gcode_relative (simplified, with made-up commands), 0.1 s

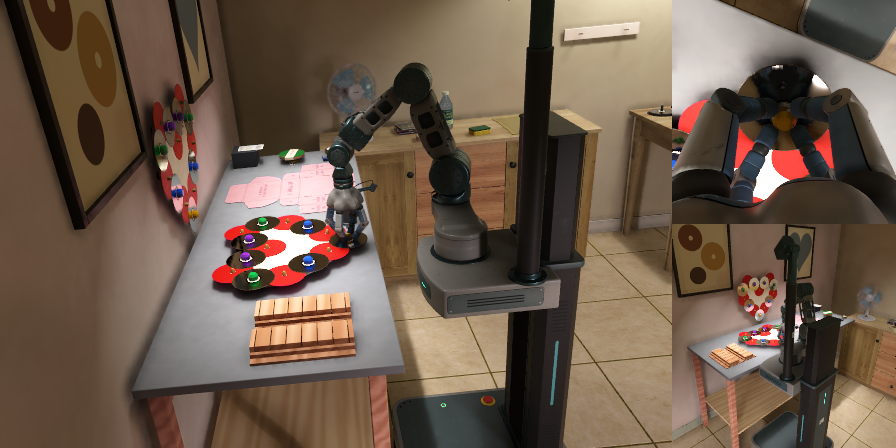R 347 -254 40, 0 0 -100, 43 90 0, 26, tips 0 -22 156, 22 0 156, 0 24 156, -23 0 156. Base. Camera 390 1329 793, -1 -91 -41, -100 5 -9

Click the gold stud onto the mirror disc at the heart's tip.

G91 G1 X-0.4 Y0.2 Z0.5 A0.0 B0.0 C0.0 S28.8
M100 (index) 1.4 0.0 0.2
